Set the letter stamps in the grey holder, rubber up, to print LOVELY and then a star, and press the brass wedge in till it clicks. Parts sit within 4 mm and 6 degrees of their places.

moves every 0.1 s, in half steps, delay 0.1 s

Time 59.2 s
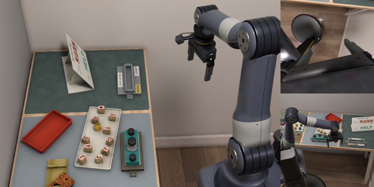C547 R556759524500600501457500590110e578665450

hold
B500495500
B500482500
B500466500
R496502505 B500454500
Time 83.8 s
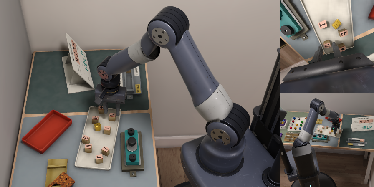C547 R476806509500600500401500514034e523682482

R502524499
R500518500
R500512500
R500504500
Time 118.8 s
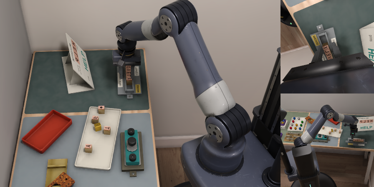C547 R488800554499600501400499493034e531690504

R431474395
R429494391500502500500
R433514398500504500500
R441532412
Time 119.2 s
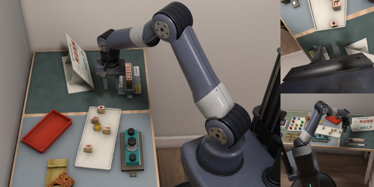C547 R473796531500600501400500495034e526684492

R458542434497502499500
R478540464
R491528487
R498512497
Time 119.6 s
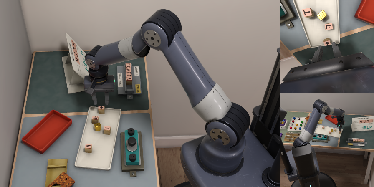C547 R465804519500600500400500496034e518688487

R502502499
hold
hold
hold
hold
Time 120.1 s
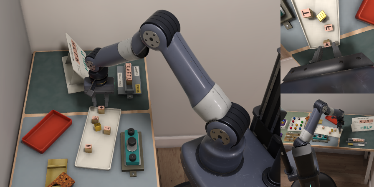C547 R465805519500600500400500496034e517689487

R501498502
hold
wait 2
R503508501
R503518501502502499500
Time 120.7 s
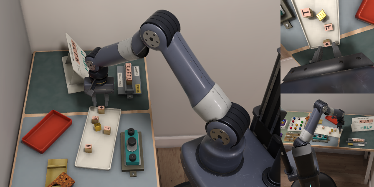C547 R465805520500600500400500496034e517689487

R503524501
R502524499
R502518499
R502510499
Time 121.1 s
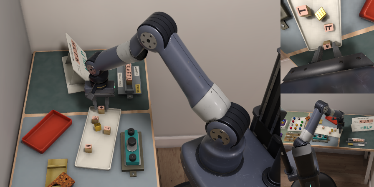C547 R465810520501600500400501497034e515691489

hold
hold
hold
R500500500501500502482
hold
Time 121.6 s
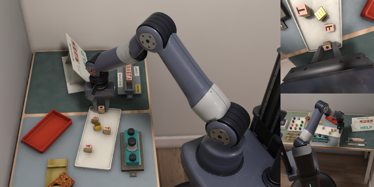C547 R465811520500600500400500497034e515692489

R502498499
hold
hold
hold
R500490500
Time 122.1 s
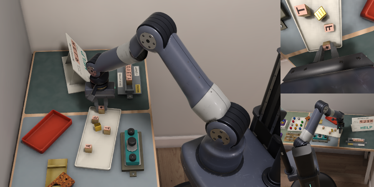C547 R465811520500600501400500497023e515692489

R500476500500500500490
R502462499500502500500
R503450501500506500500
R506450506500518500500
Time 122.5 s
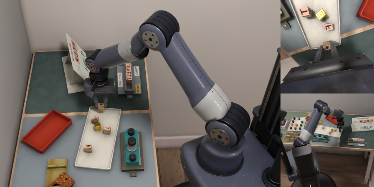C547 R465806520500600501400500498023e517689488

R512456514500536500500
R520462523499556498500
R526466531499574498500
R530472538500588500500
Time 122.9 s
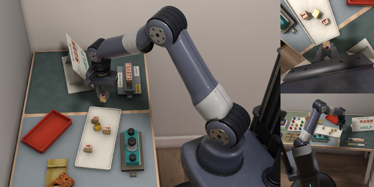C547 R468796524500600500405500531023e522685487

R535478541502594499500
R539484544502596499500
R537486545500598500500
R535492544500596500500
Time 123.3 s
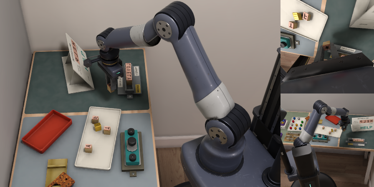C547 R476792533500600500449500586023e527682490

R536496546502596499500
R537500545502596499500
R537504545500596500500
R536510543500596500500
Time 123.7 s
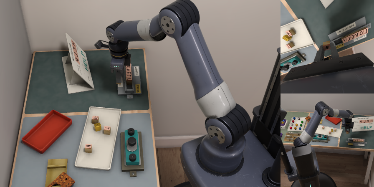C547 R484791543500600500519500598023e531683494

R534516540500596500500
R527520533502594499500
R520524525502596499500
R515524519500590500500
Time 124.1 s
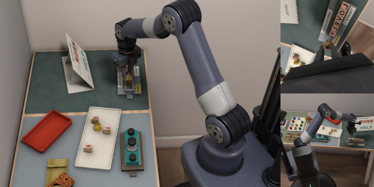C547 R490795552500600500580500560023e533685500

R510522510500576500500
R505518504500558500500
R503514501500536500500
R503508501500520500500
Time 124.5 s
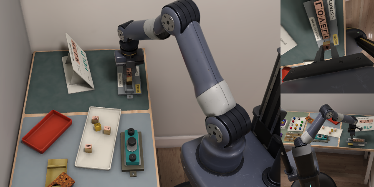C547 R492800554500600499599500513023e533688503

R502502499
hold
hold
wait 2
R498506501503500501500
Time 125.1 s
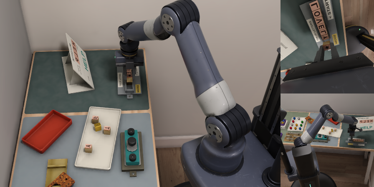C547 R492801554500600499600500507023e533688504

R498512504
R499520503503500501500
R500522500
R502522499
